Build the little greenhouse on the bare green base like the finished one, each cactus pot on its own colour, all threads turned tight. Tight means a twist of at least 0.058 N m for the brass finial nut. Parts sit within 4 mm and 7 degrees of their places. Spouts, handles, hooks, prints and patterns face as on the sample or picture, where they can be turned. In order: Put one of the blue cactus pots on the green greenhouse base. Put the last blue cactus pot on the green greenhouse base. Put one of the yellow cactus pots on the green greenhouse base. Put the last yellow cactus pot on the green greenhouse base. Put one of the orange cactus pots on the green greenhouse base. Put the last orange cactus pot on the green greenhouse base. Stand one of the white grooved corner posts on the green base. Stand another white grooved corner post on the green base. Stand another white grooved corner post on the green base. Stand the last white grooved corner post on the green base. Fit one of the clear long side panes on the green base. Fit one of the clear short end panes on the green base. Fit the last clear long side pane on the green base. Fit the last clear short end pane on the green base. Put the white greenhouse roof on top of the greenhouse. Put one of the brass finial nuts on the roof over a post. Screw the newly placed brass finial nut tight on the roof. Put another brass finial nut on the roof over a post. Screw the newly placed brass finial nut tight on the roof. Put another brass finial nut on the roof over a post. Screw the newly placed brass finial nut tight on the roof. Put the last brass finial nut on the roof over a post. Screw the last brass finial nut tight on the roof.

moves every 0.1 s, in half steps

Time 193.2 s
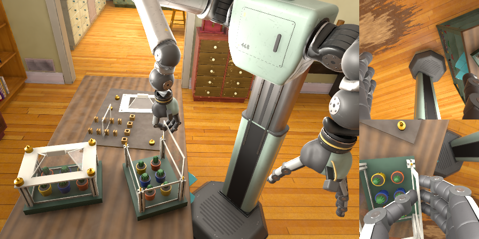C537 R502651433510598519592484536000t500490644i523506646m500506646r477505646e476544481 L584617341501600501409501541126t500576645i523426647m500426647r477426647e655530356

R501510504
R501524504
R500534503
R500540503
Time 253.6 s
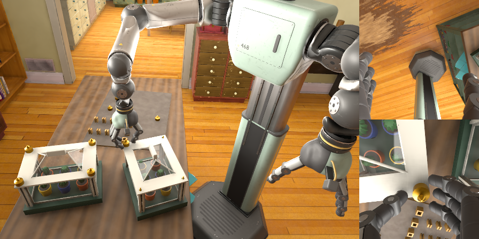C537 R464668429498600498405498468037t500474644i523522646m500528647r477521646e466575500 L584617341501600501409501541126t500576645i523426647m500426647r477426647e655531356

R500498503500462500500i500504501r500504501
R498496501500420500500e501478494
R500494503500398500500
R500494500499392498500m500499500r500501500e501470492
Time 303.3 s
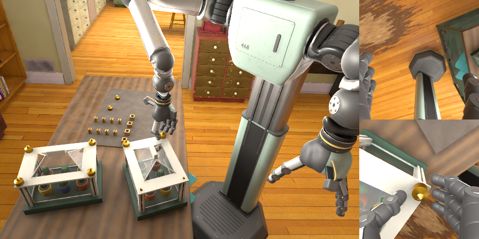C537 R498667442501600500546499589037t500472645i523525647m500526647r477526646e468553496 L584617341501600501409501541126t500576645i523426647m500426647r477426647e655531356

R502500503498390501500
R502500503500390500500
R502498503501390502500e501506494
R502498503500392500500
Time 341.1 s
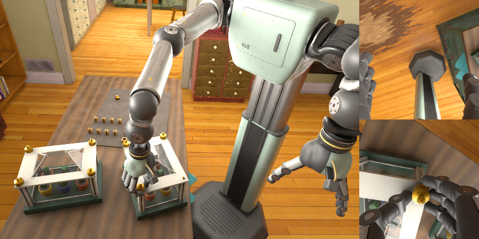C537 R484669378499600498420498440023t500481645i523513645m500522648r477514646e501576449 L584617341501600501409501541126t500576645i523426647m500426647r477426647e655530356

Rt500496500i500504500m500503499r500504500
Rt500492500i500509501m500506500r500508501
Rt500489500i500510501m500507500r500510501
Rt500490500i500508501m500504500
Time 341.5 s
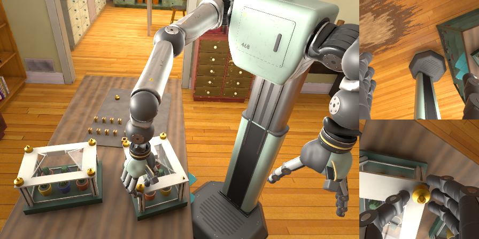C537 R484669378499600498420498440034t500475645i523520646m500527647r477521647e501576449 L585617341501600501409501541126t500576645i523426647m500426647r477426647e655530356

Rt500492500m500500499
R499498506500498500500i500503501m500498500
R499496506500464500500t500497499i500502500m500498500
R501494504498420501500e497482500
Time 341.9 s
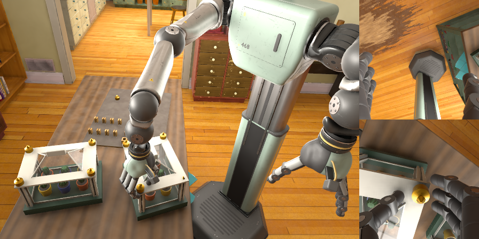C537 R484669378499600498427498432041t500468645i523525647m500527647r477525647e501575449 L584617341501600501409501541126t500576645i523426647m500426647r477426647e655530356

R501494504498396501500t500503500
R499494506500390500500t500504501
R499494506500390500500
R500492503498390501500t500503500e504474492
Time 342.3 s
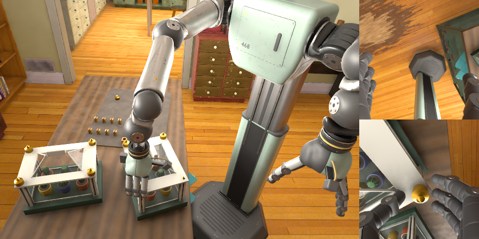C537 R484668378500600497498497400038t500471645i523526646m500526647r477525647e500570449 L584617341501600501409501541126t500576645i523426647m500426647r477426647e655530356

R501494504500392500500e511478491
R498494504500392500500e513492487
R500496503500392500500e515506490
R501498504498390501500e511510491
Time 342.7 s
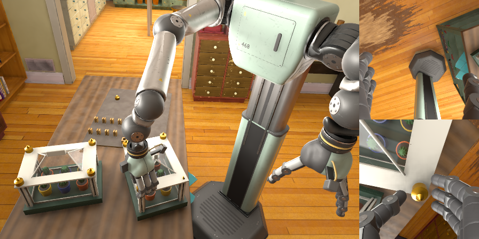C537 R483667378502600498572497430037t500472645i523526646m500526647r477525647e501566448 L585617341501600501409501541126t500576645i523426647m500426647r477426647e655530356

R501498504498390501500e513510490
R498498504500392500500
R501500504501390502500e521508488
R501496502498390501500e515508493
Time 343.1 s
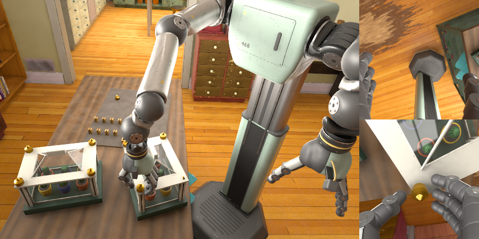C537 R483667377502600499600498506037t500472645i523526646m500526647r477525647e503567447 L584617341501600501409501541126t500576645i523426647m500426647r477426647e655530356

R504498505500392500500e517510492
R501496504500390500500e520508490
R504498505500390500500e517508492
R502500506498390501500e508506494
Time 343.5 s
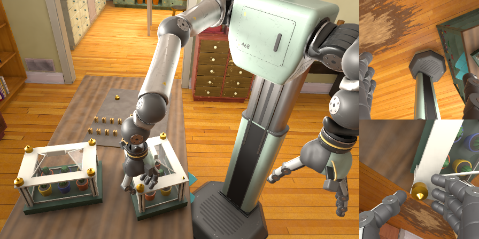C537 R484667377502600500571498570037t500472645i523526646m500526647r477525647e504567446 L584617341501600501409501541126t500576645i523426647m500426647r477426647e655530356

R502500506498392501500e508506497
R502498506498392501500e508508494
R502500506500390500500e511510494
R502500506500390500500e509510498
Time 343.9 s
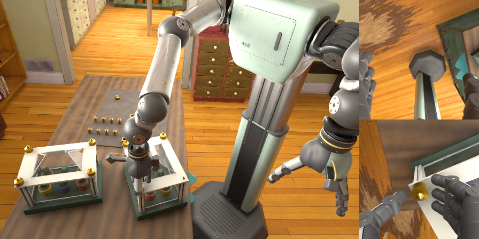C537 R484667377500600500487500599037t500472645i523526646m500526647r477525647e505567446 L584617341501600501409501541126t500576645i523426647m500426647r477426647e655530356

R502502506500390500500e506508495
R502500506498390501500i500499500m500499500r500498500e500504497
R502500506498390501500t500504500i500496500m500495500r500495500e500504503
R501502507500394500500t500508500i500492500m500492500r500495500
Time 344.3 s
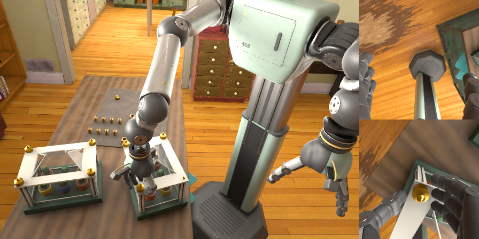C537 R484668377499600500419500558035t500473645i523525646m500525647r477524647e503567446 L584617341501600501409501541126t500576645i523426647m500426647r477426647e655530356

R502500506500430500500t500510500i500495500m500495500r500494500
R504496505500480500500t500505500i500495500m500495500r500494500
R502498503500534500500t500505500i500495500m500499500
R501498502500576500500t500503499i500498500m500496499r500498499
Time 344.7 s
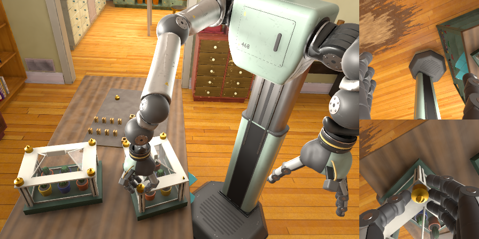C537 R484668377499600500409499541024t500480645i523518647m500521647r477517647e504566446 L584617341501600501409501541126t500576645i523426647m500426647r477426647e655530356

R501498502500598500500t500509496i500497498m500493497r500497498
R501498504500606500500t500513495i500495498m500490497r500495498
R499498506500610500500t500511495r500496498
R498498507500610500500t500511496i500496499m500488497r500496499e524524489
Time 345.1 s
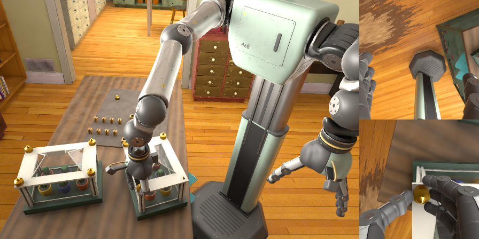C537 R484669377500600501464499593020t500484644i523513645m500522647r477513645e507573444 L584617341501600501409501541126t500576645i523426647m500426647r477426647e655530356

R499498508500608500500i500497499m500486496r500497499e515512493
R499496508500610500500e512508496
R499498508500610500500i500498500e506502501
R500498510500610500500m500485495r500499500
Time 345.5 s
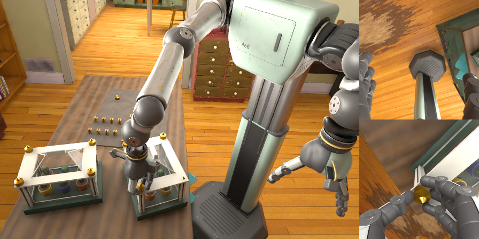C537 R483669377501600501544499590020t500484643i523511644m500522647r477510644e508574444 L584617341501600501409501541126t500576645i523426647m500426647r477426647e655530356

R500498510500608500500e498504501
R500498510500610500500e495500507
R500496510500610500500e494502505
R500498510500610500500e495506504
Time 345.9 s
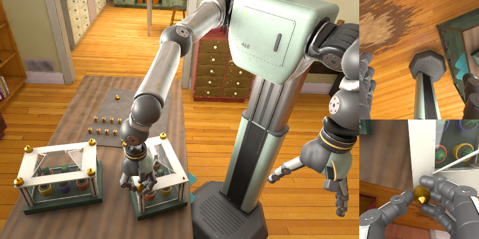C537 R483669377502600500595498530020t500484644i523510644m500522647r477510644e506574445 L584617341501600501409501541126t500576645i523426647m500426647r477426647e655530356

R503498510499610498500e489508509
R503498510500610500500e492504509
R503498510500610500500e494506505
R503498510500608500500e494506505
